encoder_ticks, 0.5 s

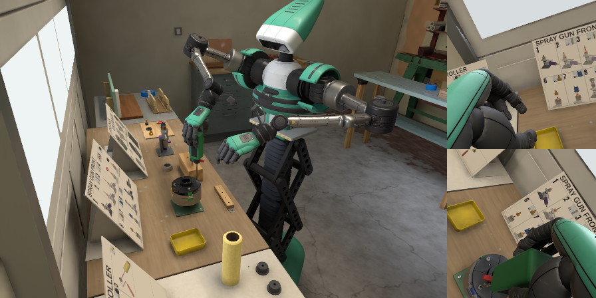R joints 116 24 -116 108 -110 56 -102, 471 23 300, 0 0 -100, 96 26 0, 36, tips 9 20 124, 22 69 125, 5 73 125, -13 76 122, -28 67 109. L joints 85 81 -90 121 59 -31 57, 504 226 321, 26 -38 -89, -95 5 -31, 13, tips 15 -27 124, 15 -67 126, 7 -43 74, -10 -41 66, -22 -39 60. Torso joints 415. Base. Camera 1074 959 832, -55 -71 -45, -80 60 3
3368,2317,731,3272,796,2683,893,36,9,20,124,22,69,125,5,73,125,-13,76,122,-28,67,109,3013,2971,1024,3421,2718,1692,2697,13,15,-27,124,15,-67,126,7,-43,74,-10,-41,66,-22,-39,60,415,0,0,2048

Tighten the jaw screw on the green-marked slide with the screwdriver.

3372,2361,743,3283,833,2624,749,21,29,60,108,20,50,119,5,59,120,-13,67,120,-28,67,109,3013,2975,1024,3426,2716,1692,2699,13,15,-28,124,15,-67,125,6,-43,74,-10,-41,65,-21,-39,60,415,0,0,2048
